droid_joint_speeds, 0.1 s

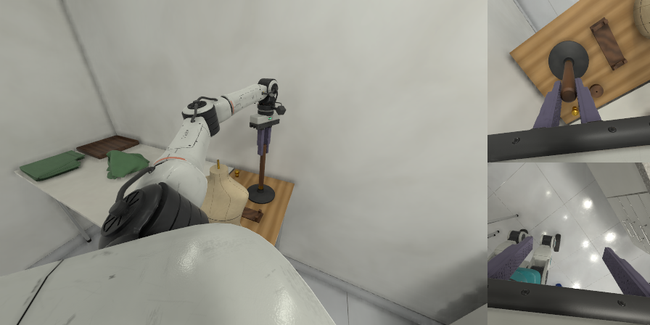R joints -15 130 44 111 134 -95 44, 344 -276 375, 0 0 -100, 0 -100 0, 128. L joints 121 74 -112 52 -88 101 87, 404 669 246, 0 0 -100, -94 -34 0, 24. Torso joints 373. Base. Head 70 30. Camera 101 84 567, 29 81 -50, 94 -34 0

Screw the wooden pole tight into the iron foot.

[0.01, -0.01, 0.00, 0.00, 0.00, 0.00, 0.00, 0.00, -0.01, 0.03, 0.04, 0.07, -0.04, 0.01, -0.67, 1.00, 0.000, 0.000, 0.000, 0.00, 0.00, 0.00]
